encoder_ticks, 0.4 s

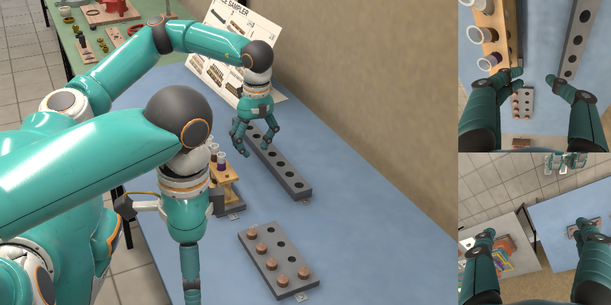R joints 38 147 11 107 -30 95 119, 328 -293 344, 0 0 -100, 0 100 0, 126, tips 0 -75 146, 12 74 147, -12 74 147. L joints 116 78 -76 102 -73 93 68, 496 245 153, -2 -3 -100, 96 29 -2, 35, tips 0 27 145, 12 -26 146, -12 -25 147. Torso joints 410. Base. Camera 336 -743 856, 8 81 -58, 99 -11 -1
2481,3717,2170,3261,1709,3128,3400,126,0,-75,146,12,74,147,-12,74,147,3363,2934,1178,3210,1222,3104,2820,35,0,27,145,12,-26,146,-12,-25,147,410,0,0,2048

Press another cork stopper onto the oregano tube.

2480,3716,2169,3261,1709,3127,3399,126,0,-75,146,12,74,147,-12,74,147,3378,2744,1151,3101,1191,3071,2893,36,0,27,145,12,-26,146,-12,-26,146,411,0,0,2048
